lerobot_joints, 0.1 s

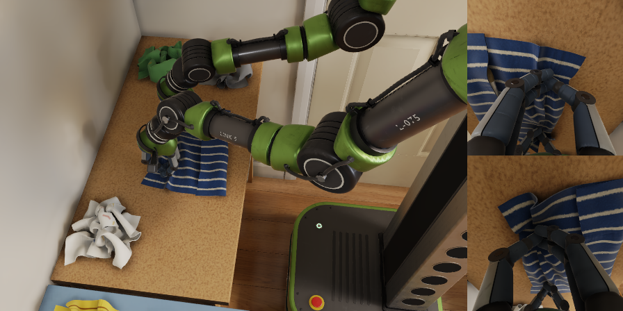R joints -12 10 72 -12 -45 -161, 574 -135 775, -3 0 -100, -100 3 3, 0, tips 0 -12 142, 12 -7 142, -12 -8 142. L joints -25 18 61 -23 -45 -144, 585 17 775, -2 1 -100, 100 0 -2, 0, tips 0 6 143, 12 4 145, -12 4 144. Torso joints 704. Base. Camera 310 586 1697, 10 -56 -82, -99 -14 -3
{"right_j1.pos": -11.5, "right_j2.pos": 10.1, "right_j3.pos": 72.2, "right_j4.pos": -11.6, "right_j5.pos": -45.0, "right_j6.pos": -161.2, "right_grip.pos": 0, "right_thumb_x.pos": 0.0, "right_thumb_y.pos": -12.0, "right_thumb_z.pos": 141.6, "right_index_x.pos": 11.5, "right_index_y.pos": -6.9, "right_index_z.pos": 142.0, "right_middle_x.pos": -11.5, "right_middle_y.pos": -7.5, "right_middle_z.pos": 142.4, "left_j1.pos": -25.2, "left_j2.pos": 18.3, "left_j3.pos": 60.7, "left_j4.pos": -22.6, "left_j5.pos": -45.0, "left_j6.pos": -144.1, "left_grip.pos": 0, "left_thumb_x.pos": 0.0, "left_thumb_y.pos": 6.2, "left_thumb_z.pos": 142.8, "left_index_x.pos": 11.5, "left_index_y.pos": 4.0, "left_index_z.pos": 144.5, "left_middle_x.pos": -11.5, "left_middle_y.pos": 4.1, "left_middle_z.pos": 144.2, "t1.pos": 704.3, "forward.pos": 0.0, "left.pos": 0.0, "turn_left.pos": 0.0}

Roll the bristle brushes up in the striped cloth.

{"right_j1.pos": -11.5, "right_j2.pos": 10.1, "right_j3.pos": 72.4, "right_j4.pos": -11.6, "right_j5.pos": -45.3, "right_j6.pos": -161.3, "right_grip.pos": 0, "right_thumb_x.pos": 0.0, "right_thumb_y.pos": 3.0, "right_thumb_z.pos": 134.1, "right_index_x.pos": 11.5, "right_index_y.pos": -16.6, "right_index_z.pos": 136.3, "right_middle_x.pos": -11.5, "right_middle_y.pos": -18.9, "right_middle_z.pos": 135.6, "left_j1.pos": -25.1, "left_j2.pos": 18.4, "left_j3.pos": 60.9, "left_j4.pos": -22.3, "left_j5.pos": -45.3, "left_j6.pos": -144.3, "left_grip.pos": 0, "left_thumb_x.pos": 0.0, "left_thumb_y.pos": -13.7, "left_thumb_z.pos": 131.8, "left_index_x.pos": 11.5, "left_index_y.pos": 19.9, "left_index_z.pos": 134.7, "left_middle_x.pos": -11.5, "left_middle_y.pos": 19.8, "left_middle_z.pos": 134.7, "t1.pos": 704.0, "forward.pos": 0.0, "left.pos": 0.0, "turn_left.pos": 0.0}
